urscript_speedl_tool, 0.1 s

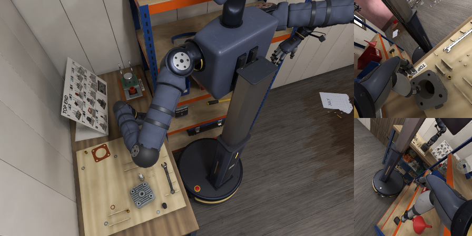R 569 894 964, 0 100 0, -88 0 -48, 96, tips 15 -12 123, 21 106 124, 4 106 125, -13 107 122, -28 104 102. L -207 1003 583, -18 98 -4, -96 -18 -23, 44, tips 15 -17 125, 21 -76 125, 4 -77 125, -13 -77 122, -27 -79 110. Base. Camera 1135, -3 83 55, 100 4 0

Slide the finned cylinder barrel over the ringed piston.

speedl(in_tool([0.000, 0.000, 0.000, 0.00, 0.00, 0.00]), a=5) # right
rq_move(0) # right
set_thumb([0.000, 0.000, 0.000]) # right
set_index([0.000, 0.000, 0.000]) # right
set_middle([0.000, 0.000, 0.000]) # right
set_ring([0.000, 0.000, 0.000]) # right
set_little([0.000, 0.000, 0.000]) # right
speedl(in_tool([0.008, -0.004, 0.010, 0.00, 0.02, 0.03]), a=5) # left
rq_move(138) # left
set_thumb([0.000, 0.000, 0.000]) # left
set_index([0.000, 0.000, 0.000]) # left
set_middle([0.000, 0.000, 0.000]) # left
set_ring([0.000, 0.000, 0.000]) # left
set_little([0.000, 0.000, 0.000]) # left
set_base([0.000, 0.000, 0.00])
